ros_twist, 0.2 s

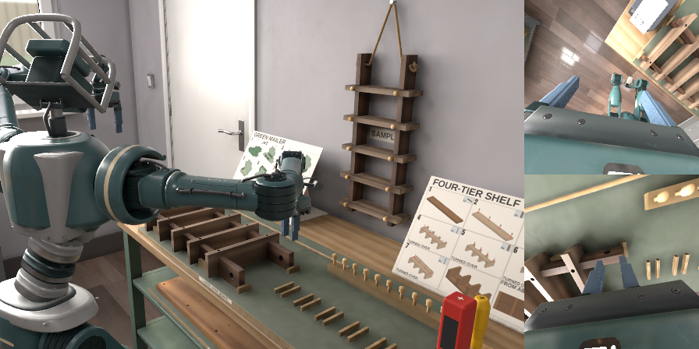R 403 -437 117, 0 1 -100, -41 -91 -1, 28. L 408 254 356, 0 0 -100, 0 -100 0, 110. Base. Camera -692 -939 643, 84 46 -28, 48 -88 0

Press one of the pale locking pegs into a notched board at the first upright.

right_twist: {linear: {x: 0.098, y: -0.227, z: -0.015}, angular: {x: 0.00, y: 0.00, z: 0.00}}
right_gripper: {position: 0.028}
left_twist: {linear: {x: 0.000, y: 0.000, z: 0.000}, angular: {x: 0.00, y: 0.00, z: 0.00}}
left_gripper: {position: 0.110}
cmd_vel: {linear: {x: 0.000, y: 0.000}, angular: {z: 0.00}}
